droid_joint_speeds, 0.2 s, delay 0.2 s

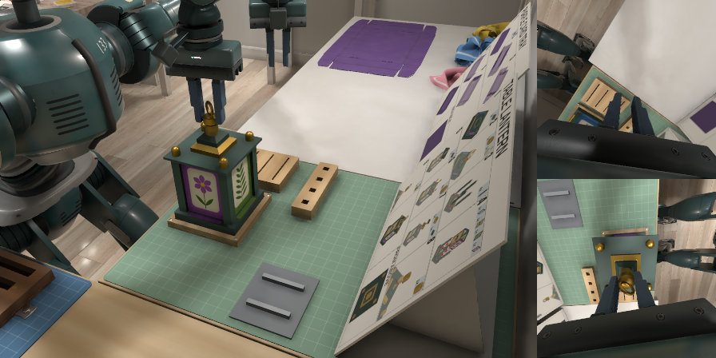R joints 150 5 -127 95 -28 72 139, 378 2 210, 0 0 -100, -99 -14 0, 25. L joints 124 62 -97 110 114 -106 -14, 382 281 204, 0 0 -100, 91 42 0, 18. Torso joints 257. Base. Camera 761 -589 563, -35 74 -57, 91 41 -3

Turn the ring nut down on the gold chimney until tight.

[-0.10, 0.07, 0.13, 0.01, -0.15, 0.05, -0.44, 0.64, 0.00, 0.00, 0.00, 0.00, 0.00, 0.00, 0.00, 0.84, 0.000, 0.000, 0.000, 0.00]
